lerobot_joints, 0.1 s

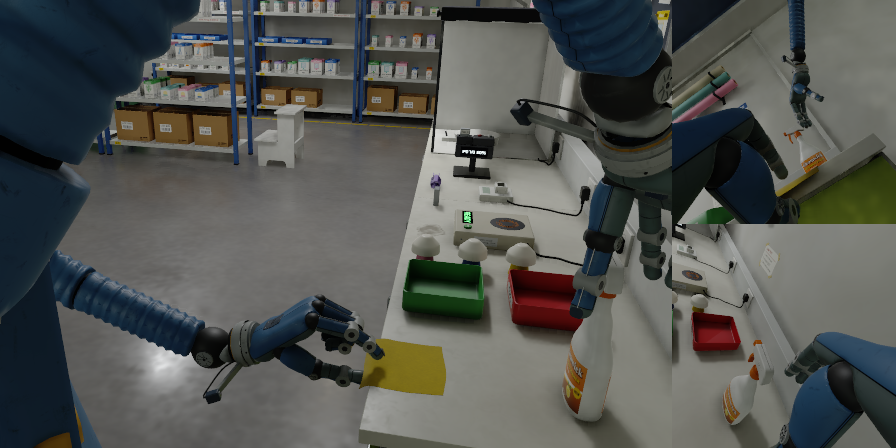R joints 143 -1 0 94 1 -11 0, 801 -251 278, 0 0 -100, 100 0 0, 154, tips 26 -17 196, 37 167 199, 7 168 200, -22 168 194. L joints 17 43 123 92 -141 36 1, 641 102 0, 67 -64 -37, -27 26 -93, 20, tips 27 -43 198, 28 -107 200, 10 -70 119, -18 -65 107. Torso joints 281. Camera 103 -598 626, 52 77 -37, 83 -55 2
{"right_j1.pos": 142.7, "right_j2.pos": -1.3, "right_j3.pos": 0.1, "right_j4.pos": 94.3, "right_j5.pos": 0.9, "right_j6.pos": -11.1, "right_j7.pos": 0.4, "right_grip.pos": 100, "right_thumb_x.pos": 26.3, "right_thumb_y.pos": -17.3, "right_thumb_z.pos": 196.4, "right_index_x.pos": 37.1, "right_index_y.pos": 167.0, "right_index_z.pos": 198.5, "right_middle_x.pos": 7.0, "right_middle_y.pos": 167.8, "right_middle_z.pos": 199.6, "right_ring_x.pos": -22.1, "right_ring_y.pos": 168.4, "right_ring_z.pos": 193.7, "left_j1.pos": 17.1, "left_j2.pos": 43.1, "left_j3.pos": 123.2, "left_j4.pos": 92.1, "left_j5.pos": -141.3, "left_j6.pos": 36.4, "left_j7.pos": 1.0, "left_grip.pos": 13, "left_thumb_x.pos": 26.9, "left_thumb_y.pos": -42.8, "left_thumb_z.pos": 197.9, "left_index_x.pos": 28.1, "left_index_y.pos": -106.8, "left_index_z.pos": 200.0, "left_middle_x.pos": 10.4, "left_middle_y.pos": -69.5, "left_middle_z.pos": 119.4, "left_ring_x.pos": -18.4, "left_ring_y.pos": -64.7, "left_ring_z.pos": 106.8, "t1.pos": 281.1}

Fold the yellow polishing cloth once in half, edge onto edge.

{"right_j1.pos": 142.6, "right_j2.pos": -1.2, "right_j3.pos": 0.1, "right_j4.pos": 94.3, "right_j5.pos": 0.9, "right_j6.pos": -11.1, "right_j7.pos": 0.3, "right_grip.pos": 100, "right_thumb_x.pos": 26.3, "right_thumb_y.pos": -17.3, "right_thumb_z.pos": 196.4, "right_index_x.pos": 37.1, "right_index_y.pos": 167.0, "right_index_z.pos": 198.5, "right_middle_x.pos": 7.0, "right_middle_y.pos": 167.8, "right_middle_z.pos": 199.6, "right_ring_x.pos": -22.1, "right_ring_y.pos": 168.4, "right_ring_z.pos": 193.7, "left_j1.pos": 18.2, "left_j2.pos": 42.8, "left_j3.pos": 121.4, "left_j4.pos": 90.8, "left_j5.pos": -140.1, "left_j6.pos": 39.3, "left_j7.pos": 0.2, "left_grip.pos": 9, "left_thumb_x.pos": 25.8, "left_thumb_y.pos": -46.2, "left_thumb_z.pos": 197.9, "left_index_x.pos": 28.1, "left_index_y.pos": -101.8, "left_index_z.pos": 200.0, "left_middle_x.pos": 10.3, "left_middle_y.pos": -69.7, "left_middle_z.pos": 119.7, "left_ring_x.pos": -18.4, "left_ring_y.pos": -64.8, "left_ring_z.pos": 106.6, "t1.pos": 281.6}
